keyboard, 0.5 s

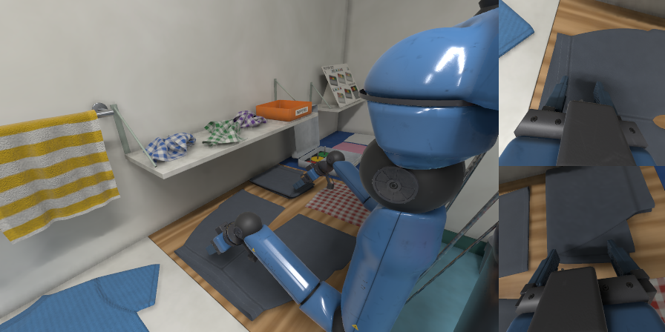R 223 560 1023, -52 71 48, 67 -1 74, 94. L -147 561 615, -52 71 48, 67 0 74, 51. Base. Camera 1408, -3 41 91, 100 6 0

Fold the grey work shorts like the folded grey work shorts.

R> a13 r5 s2 x5 L> a5 r2 w1 k1 l1 x3
